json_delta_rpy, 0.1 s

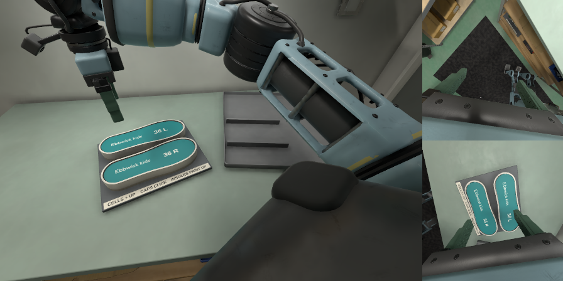R 599 -124 197, 0 0 -100, 97 -26 0, 90. L 359 480 320, 0 0 -100, 0 -100 0, 110. Base. Head -41 44. Camera 187 -54 422, 54 -48 -69, -66 -75 0

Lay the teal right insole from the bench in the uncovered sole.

{"done": true}
